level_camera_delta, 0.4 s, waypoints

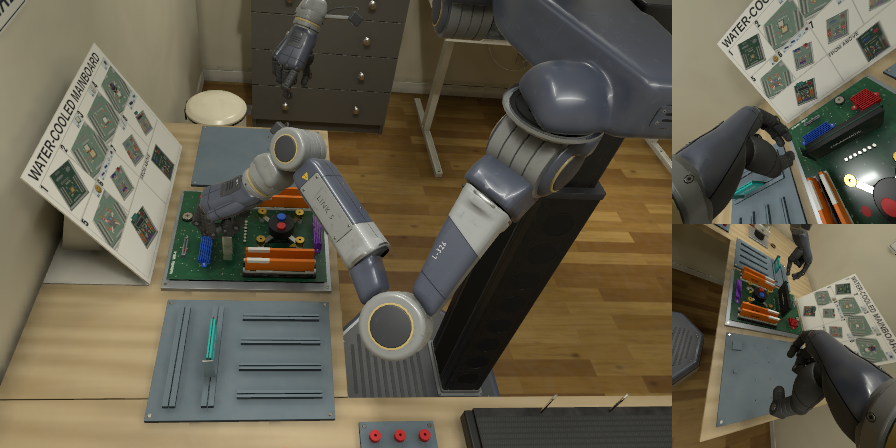R -21 662 1051, 0 100 0, -45 0 -90, 32, tips 15 15 109, 16 80 109, 6 44 74, -10 40 66, -21 39 60. L -130 706 648, -5 100 -1, 100 5 6, 14, tips 16 -34 123, 23 -64 125, 6 -63 124, -10 -40 65, -21 -39 59. Base. Camera 825, 8 72 69, 99 -10 0

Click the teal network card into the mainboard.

R500501500500500500501t500500500i500500500m500500500r500500500l500500500 L504500345501500495508t499506501i500499501m500497501r500500501l500500501 B500500500
